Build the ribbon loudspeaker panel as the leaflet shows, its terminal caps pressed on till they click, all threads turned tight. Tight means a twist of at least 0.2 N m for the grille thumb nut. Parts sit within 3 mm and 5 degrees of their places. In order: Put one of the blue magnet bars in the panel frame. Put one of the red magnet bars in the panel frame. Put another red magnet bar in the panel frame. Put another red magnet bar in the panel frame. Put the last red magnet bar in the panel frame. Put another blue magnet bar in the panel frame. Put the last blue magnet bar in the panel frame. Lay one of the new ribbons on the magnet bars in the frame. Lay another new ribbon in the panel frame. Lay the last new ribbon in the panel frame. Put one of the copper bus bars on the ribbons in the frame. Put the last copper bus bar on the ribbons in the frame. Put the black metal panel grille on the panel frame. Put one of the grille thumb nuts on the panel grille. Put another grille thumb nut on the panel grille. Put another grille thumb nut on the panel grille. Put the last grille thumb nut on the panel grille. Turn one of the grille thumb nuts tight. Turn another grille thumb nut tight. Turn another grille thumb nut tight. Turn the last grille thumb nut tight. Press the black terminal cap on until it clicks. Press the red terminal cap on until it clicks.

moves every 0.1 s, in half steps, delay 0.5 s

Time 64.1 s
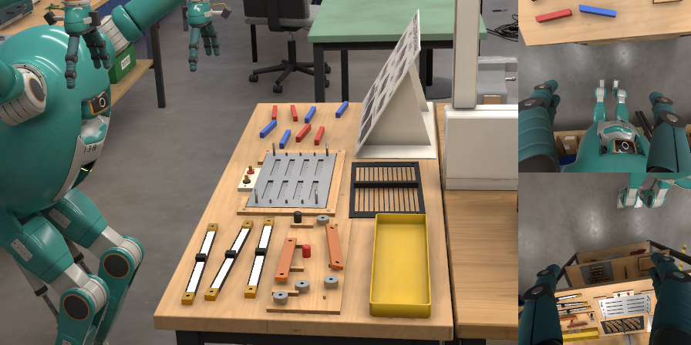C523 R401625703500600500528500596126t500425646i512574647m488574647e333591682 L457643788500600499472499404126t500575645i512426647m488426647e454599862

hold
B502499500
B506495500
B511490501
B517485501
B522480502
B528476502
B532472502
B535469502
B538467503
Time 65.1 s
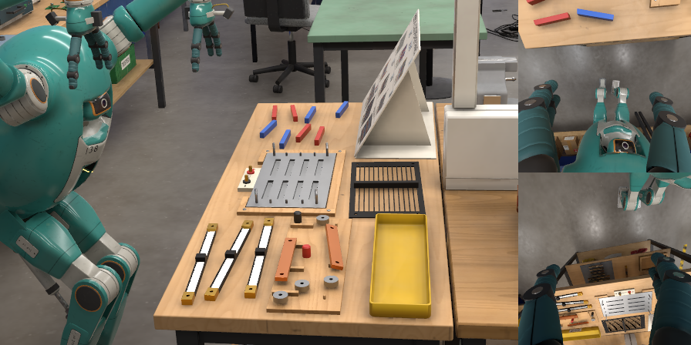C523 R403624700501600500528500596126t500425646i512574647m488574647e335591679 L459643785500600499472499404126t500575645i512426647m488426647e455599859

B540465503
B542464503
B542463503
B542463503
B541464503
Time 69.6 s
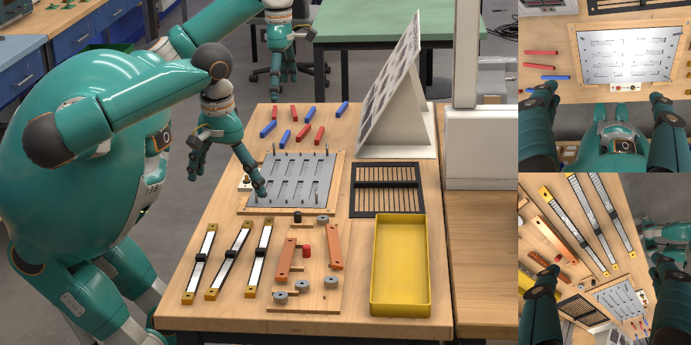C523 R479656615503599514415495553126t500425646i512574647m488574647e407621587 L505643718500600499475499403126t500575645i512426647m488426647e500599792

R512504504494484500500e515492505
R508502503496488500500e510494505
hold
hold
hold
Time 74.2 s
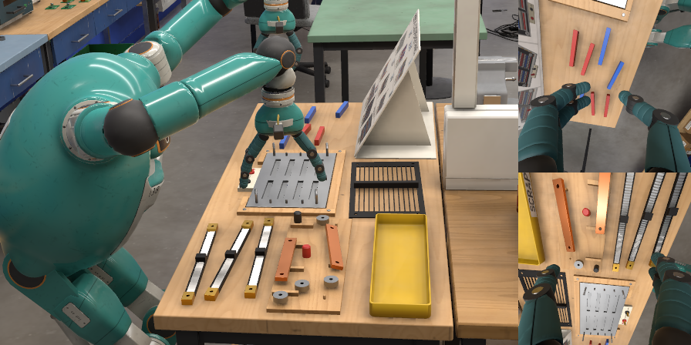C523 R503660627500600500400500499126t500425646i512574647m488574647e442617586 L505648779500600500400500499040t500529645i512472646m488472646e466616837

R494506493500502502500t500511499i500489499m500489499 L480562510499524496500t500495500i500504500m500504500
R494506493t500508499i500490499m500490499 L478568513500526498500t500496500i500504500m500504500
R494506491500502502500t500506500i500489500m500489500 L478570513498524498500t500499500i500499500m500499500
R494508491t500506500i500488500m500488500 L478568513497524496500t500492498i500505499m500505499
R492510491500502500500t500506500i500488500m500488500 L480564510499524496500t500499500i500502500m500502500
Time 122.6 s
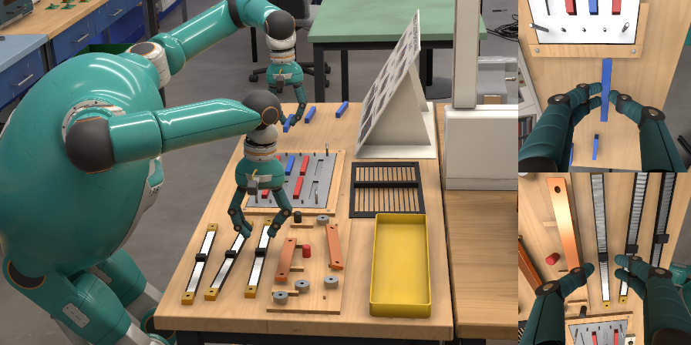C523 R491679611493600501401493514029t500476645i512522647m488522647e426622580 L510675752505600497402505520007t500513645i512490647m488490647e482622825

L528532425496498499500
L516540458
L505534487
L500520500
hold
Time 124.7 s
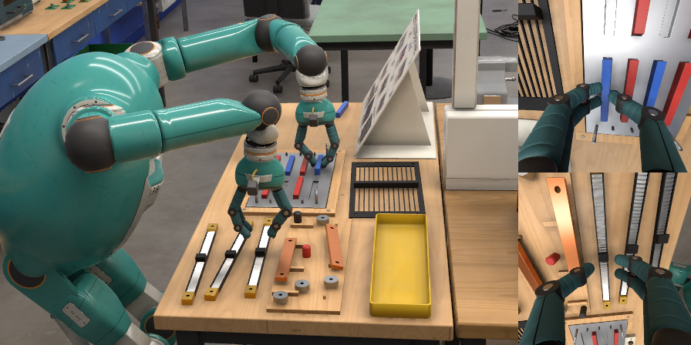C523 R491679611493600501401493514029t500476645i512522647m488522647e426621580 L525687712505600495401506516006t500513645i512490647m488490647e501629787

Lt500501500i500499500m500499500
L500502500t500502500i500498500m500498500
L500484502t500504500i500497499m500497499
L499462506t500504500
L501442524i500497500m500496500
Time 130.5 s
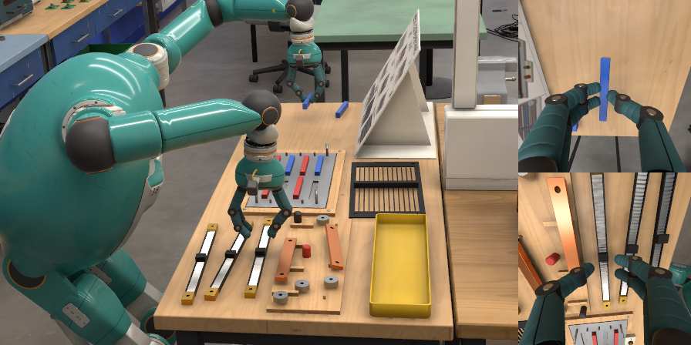C523 R491679610493600501401493514029t500476645i512522647m488522647e426622580 L523675792505600497403506525007t500511645i512487646m488488646e461624842

L479500378
L479498378496496501500
L481500375
L481500375498498500500e553496399
L479500376498498500500e544490393
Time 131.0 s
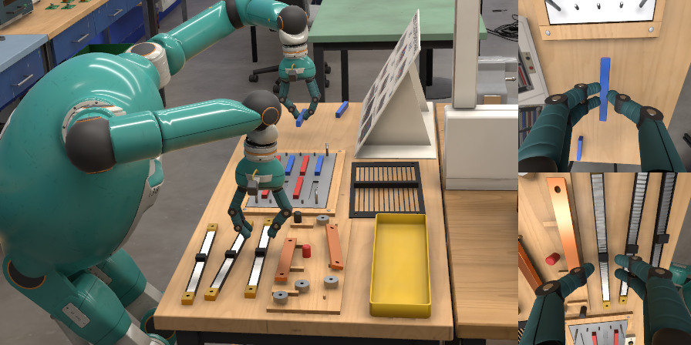C523 R491679611493600501401493514029t500476645i512522647m488522647e426622580 L517675759505600497403506522007t500511645i512487646m488488646e478623829

L480500380498496498500e533488393
L479498378496496499500
L481498377
L482504379496498501500
L482516391
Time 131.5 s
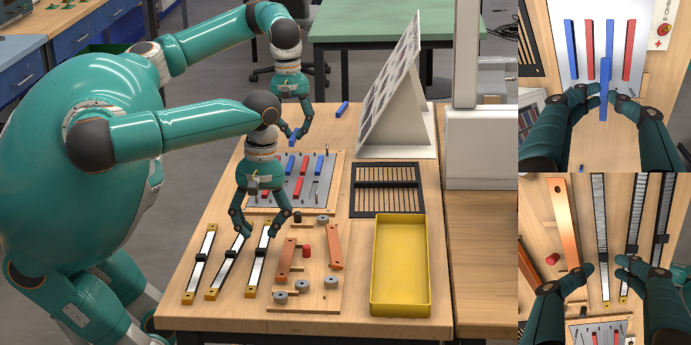C523 R491679610493600501401493514029t500476645i512522647m488522647e426622580 L511675725504600495402505519007t500511645i512487646m488488646e494622805

L484530411498498498500m500514494
L492536449
L496536482
L500522500
hold
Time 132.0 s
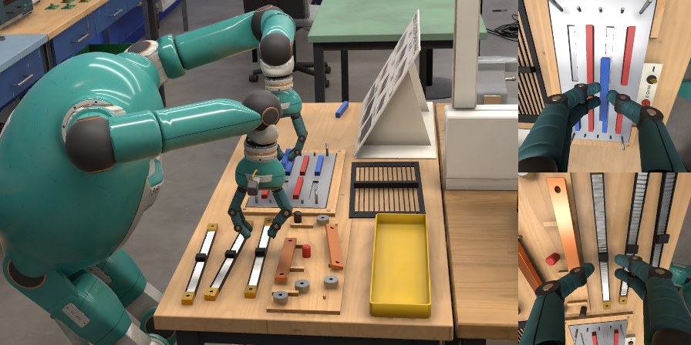C523 R491679610493600501401493514029t500476645i512522647m488522647e426621580 L505675692504600493401505516007t500511645i512487646m488488646e500621774

hold
hold
hold
L498508500e502498502
L496516503e500500502
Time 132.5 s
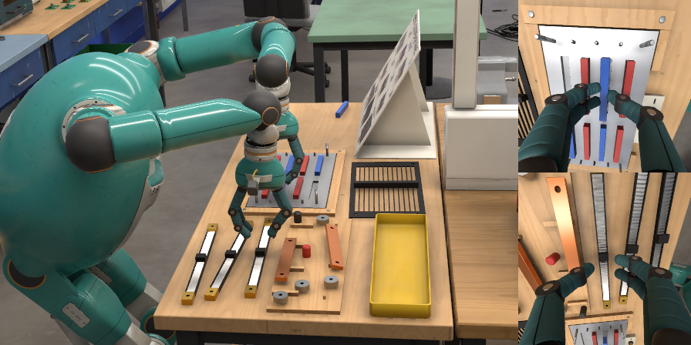C523 R491679611493600501401493514029t500476645i512522647m488522647e426621580 L503683683504600492401506516007t500511645i512487646m488488646e501625762

L496516503500502498500
L498512500
L500508502502500500500
L501504506504500501500
L500504502508500498500
L500504498512500498500
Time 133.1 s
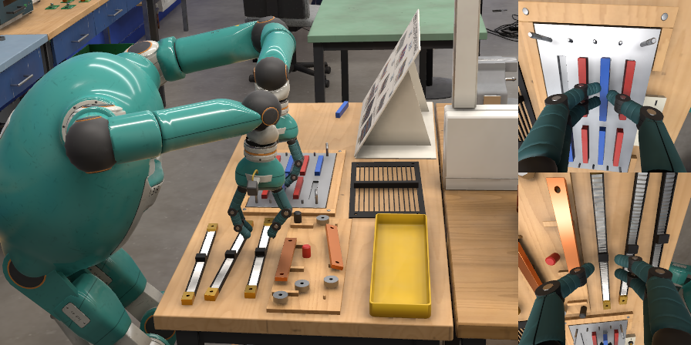C523 R491679610493600501401493514029t500476645i512522647m488522647e426621580 L502685683505600492401506516007t500511645i512487646m488488646e501625763

hold
L500502498
Lt500484493m500515493
hold
hold
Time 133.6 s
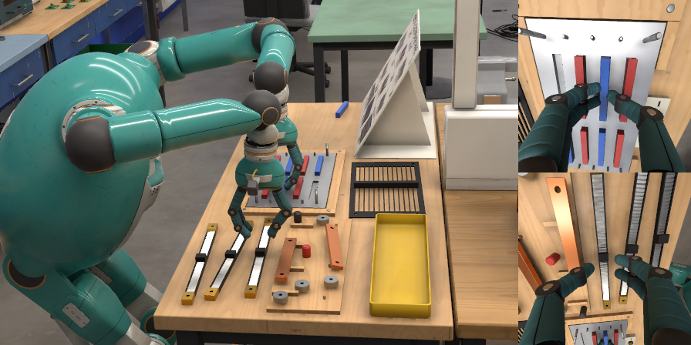C523 R491679610493600501401493514029t500476645i512522647m488522647e426621580 L502687683506600496402506517006t500511645i512487646m488488646e501626762

Lt500492497i500507498m500507497
Lt500500499i500501500m500500501
Lt500502500i500499500m500499500
L500500500t500503500i500498500m500498500
L500480500t500503500i500497499m500497499
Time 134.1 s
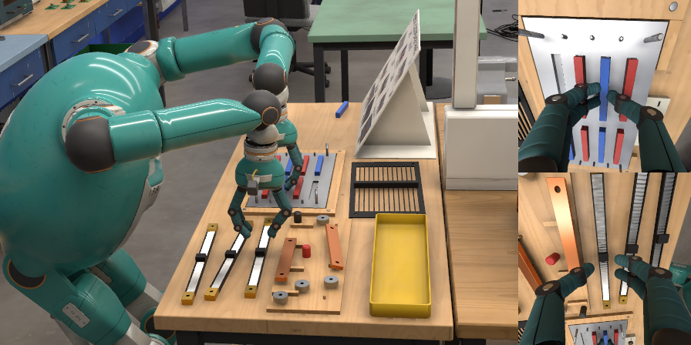C523 R491679611493600501401493514029t500476645i512522647m488522647e426621580 L502687683506600499402506517006t500511645i512487646m488488646e500625759

L501458506500496500500
L510442529500480500500t500503500i500499500
L519442553498464500500
L526462576498452502500
L530486590498442502500
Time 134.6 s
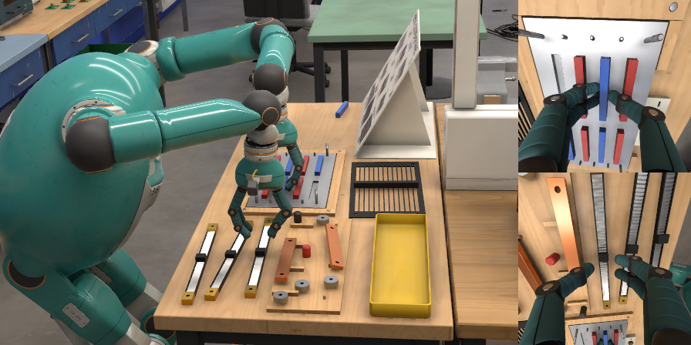C523 R491679610493600501401493514029t500476645i512522647m488522647e426621580 L502687683506600499402506517011t500513645i512485647m488485647e500625759

L532498596499438504500t500501500
L532500598499438504500e490494590
L530500596498438502500e483490587
L529498594498438502500
L531498594498438502500
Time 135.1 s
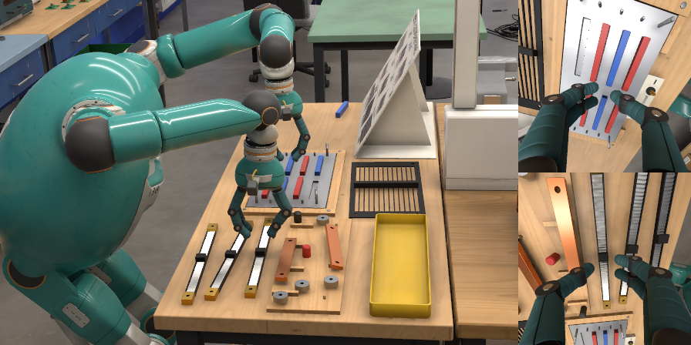C523 R491679611493600501401493514029t500476645i512522647m488522647e426621580 L507675696505600499401505488017t500517645i512484646m488483646e500619769

L532500596500438502500
L532500596500438502500
L531500594500440502500
L531498594500440502500e467494558
L532498596500438502500
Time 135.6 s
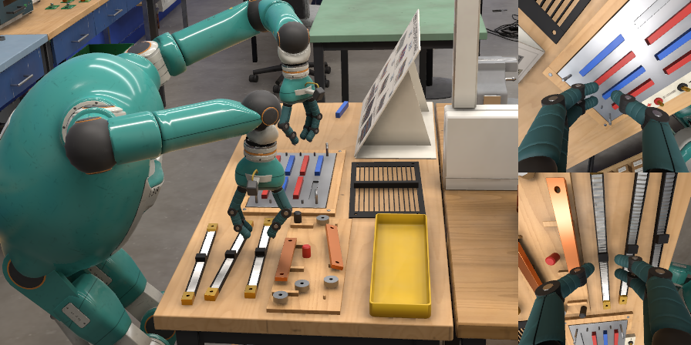C523 R491679610493600501401493514029t500476645i512522647m488522647e426622580 L516674722503600499425502434017t500518645i512484646m488483646e497617793

L532498596502438502500
L532500596503438504500
L531500594502440502500
L531500594502438502500
L531500594502438502500
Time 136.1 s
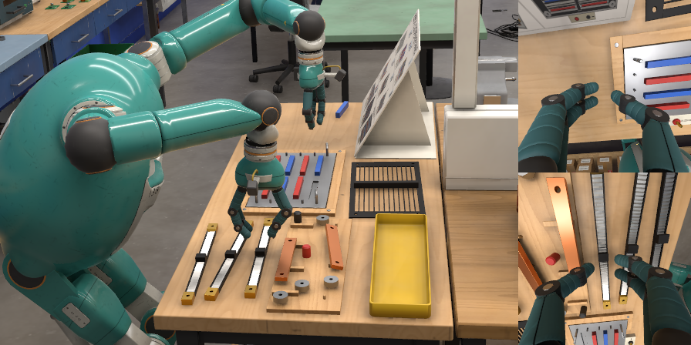C523 R491679610493600501401493514029t500476645i512522647m488522647e426622580 L525674748501600500473500404017t500518645i512484646m488483646e489618812

L532500596502438502500e477500525
L532500596504440501500e478498521
L531498594504440499500e487502515
L531498594504438501500e492504510
L532500596504438501500e497504505
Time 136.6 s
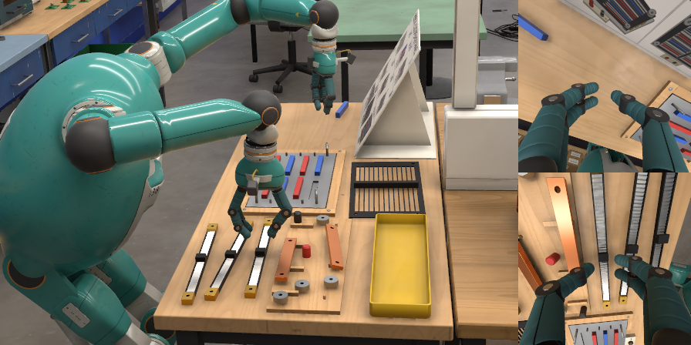C523 R491679610493600501401493514029t500476645i512522647m488522647e426622580 L534674774498600501531501405017t500518645i512484646m488483646e481619824

L531504592504442501500e502504500
L529508584504446499500
L519520553504464499500
L507530523502484500500
L503520504
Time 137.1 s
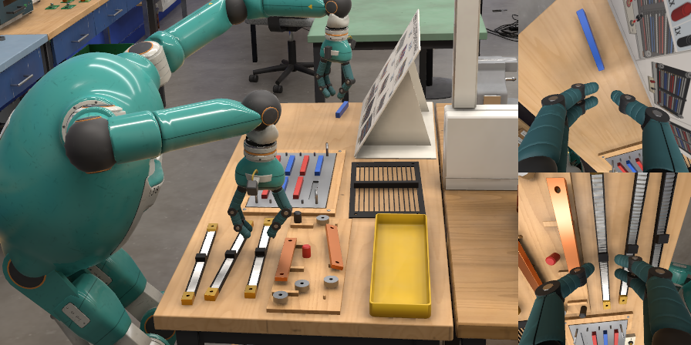C523 R491679610493600501401493514029t500476645i512522647m488522647e426621580 L543674800496600501578504438017t500518645i512484646m488483646e477620829

L500506500
hold
L500500500
hold
hold
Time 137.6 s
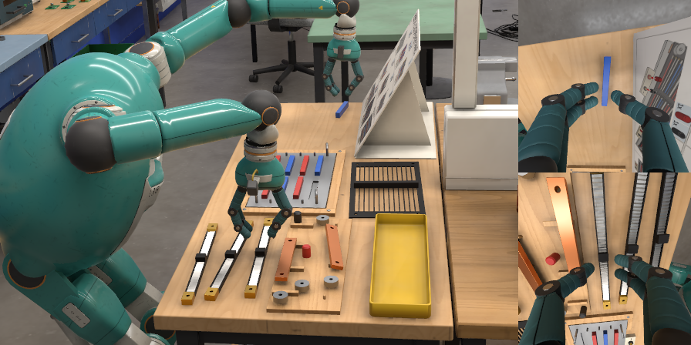C523 R491679611493600501401493514029t500476645i512522647m488522647e426622580 L548679815495600502595506468017t500518645i512484646m488483646e478622829

hold
L500514498t500504500i500496500m500496500
L498528498500502500500
L498536500
L500534500
L500530500
L500524500
L500512500
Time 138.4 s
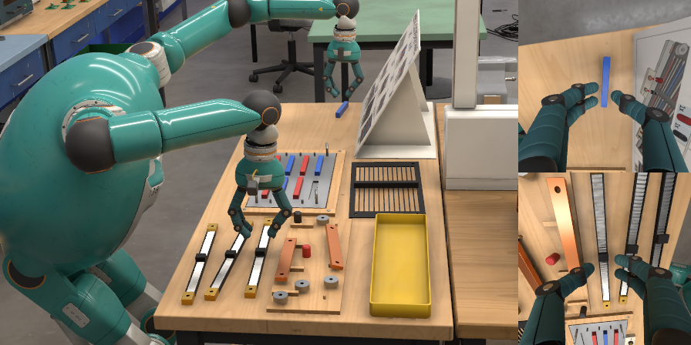C523 R491679610493600501401493514029t500476645i512522647m488522647e426622580 L548680814495600502594505467019t500518645i512483646m488482646e478623829

hold
hold
Lt500497500i500504500m500504500
hold
Lt500496500i500504500m500504500
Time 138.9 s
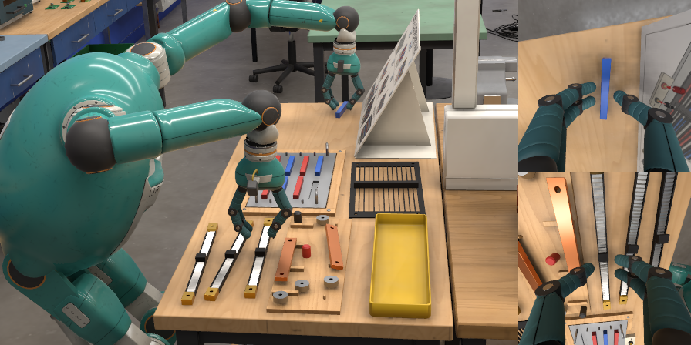C523 R491679610493600501401493514029t500476645i512522647m488522647e426622580 L548688814495600502594506467025t500522645i512480646m488479646e478626830

Lt500496500i500505500m500505500
hold
L500502500t500497500i500505500m500505500
Lt500497501i500505500m500505500
L500500500t500497501i500505500m500505500
L500496500t500501500i500501500m500501500
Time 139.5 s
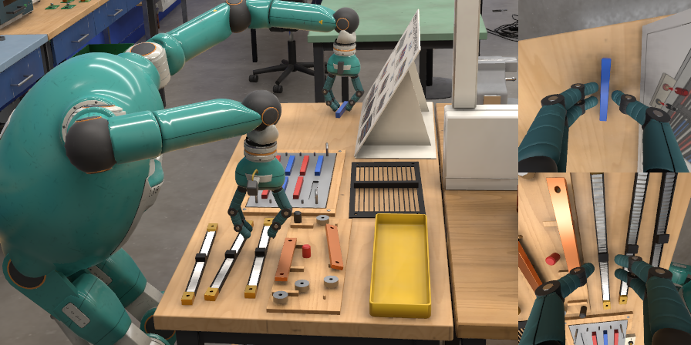C523 R491679610493600501401493514029t500476645i512522647m488522647e426622580 L548689814495600502594505467018t500518645i512484646m488483646e478626830

L500492500t500493497i500505498m500505498
L500476500t500486493i500510495m500509495
L499456494t500482491i500513494m500512494
L496440470
L490436443502498500500t500483492i500513494m500513495
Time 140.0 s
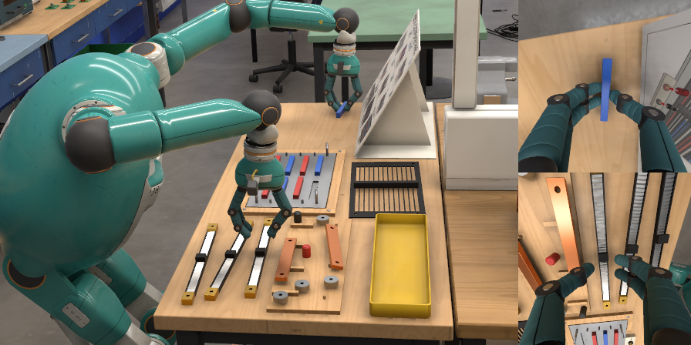C523 R491679610493600501401493514029t500476645i512522647m488522647e426622580 L548689814495600502594505467010t500515646i512488647m488488647e478626830

L484458411502496500500
L478484392502496500500e514482479
L478498380502496502500e522484469
L477500378500494500500e527486464
L477500378500494500500
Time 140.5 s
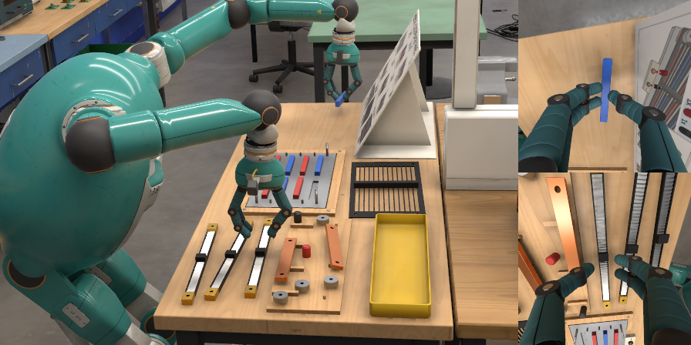C523 R491679611493600501401493514029t500476645i512522647m488522647e426622580 L547678810495600502594505467007t500513644i512490646m488489646e478623830

L476500380502496500500
L477498378502496500500
L478500380500496500500
L478500380500496500500e533488432
L478498380502494500500
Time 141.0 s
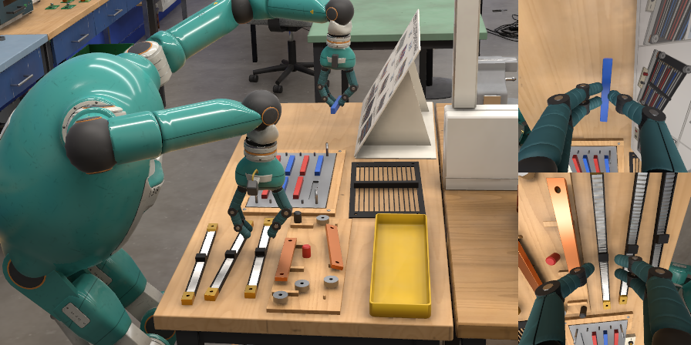C523 R491679610493600501401493514029t500476645i512522647m488522647e426622580 L541675780495600504596506471007t500513644i512490646m488489646e482618823

L476498380502494500500
L478500380500496500500
L478500380500496500500
L478500380502496500500
L478498380502496498500e510494396
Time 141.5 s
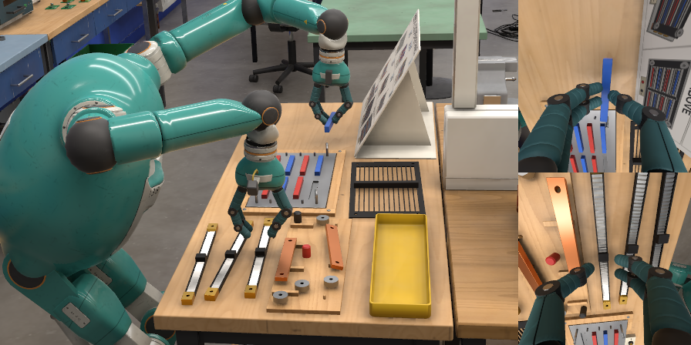C523 R491679611493600501401493514029t500476645i512522647m488522647e426622580 L534675747495600505597506475007t500513644i512490646m488489646e491616807

L478498380500494498500e502494391
L478498380500494498500
L476504382502496500500
L479516394502496500500
L484530413
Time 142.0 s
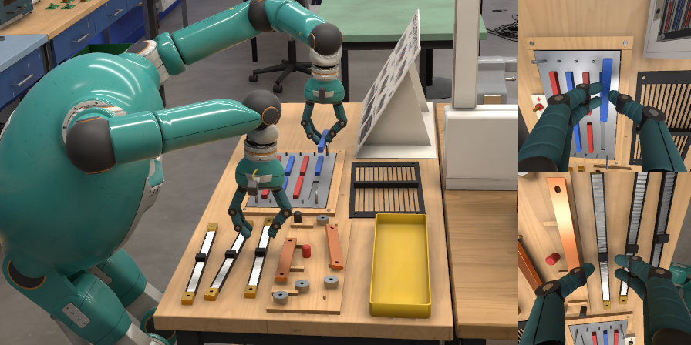C523 R491679611493600501401493514029t500476645i512522647m488522647e426622580 L527675715495600507598506480007t500513644i512490646m488489646e498615782

L492538451
L497536484
L500522500
hold
L500498500500500498500
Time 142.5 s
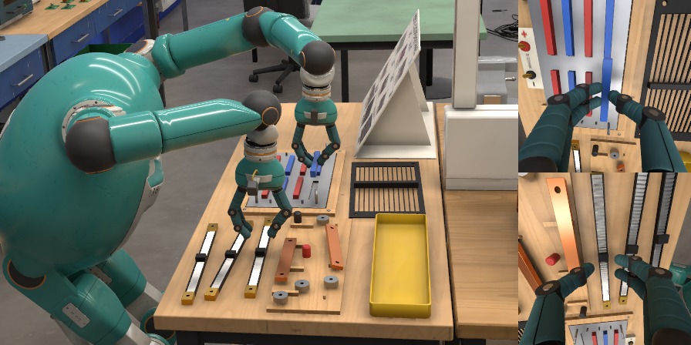C523 R491679610493600501401493514029t500476645i512522647m488522647e426622580 L520677684495599509599507484007t500513644i512490646m488489646e496617751

hold
hold
hold
R500514500 L498508500500498500500
R500530500500498500500 L498516500498498500500
